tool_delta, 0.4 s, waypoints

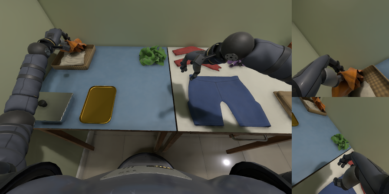R 190 393 379, 0 100 0, -42 0 91, 40, tips 15 19 124, 23 74 125, 6 74 125, -10 40 66, -21 39 59. L -455 406 646, -4 77 64, 5 64 -76, 0, tips 15 -41 123, 24 -53 125, 6 -53 124, -10 -43 56, -22 -42 51. Base. Head 0 57. Camera 516, 0 84 54, 100 0 0

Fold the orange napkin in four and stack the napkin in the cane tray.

R500500500500500500499t500500500i500500500m500500500r500500500l500500500 L496524497488500500500t501489496i498506498m500506497r500500500l501500500 B500500500
